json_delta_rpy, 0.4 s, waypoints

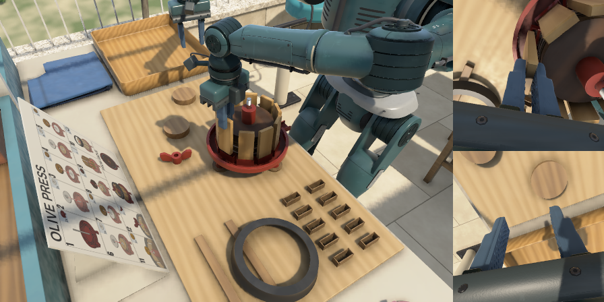R 390 -331 222, 0 0 -100, 98 -18 0, 47. L 477 14 193, 1 0 -100, -95 -30 -1, 9. Base. Camera 768 524 694, -35 -61 -71, -86 51 -1

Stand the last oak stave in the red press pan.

{"right": {"position": {"x": -0.2, "y": -0.2, "z": -0.2}}, "left": {"position": {"x": -9.5, "y": -2.6, "z": -1.4}, "rotation": {"roll": -0.2, "pitch": 0.4, "yaw": 0.1}, "grip": 0.00}, "base": {"forward": -0.1, "left": -0.1, "turn_left": 0.0}}
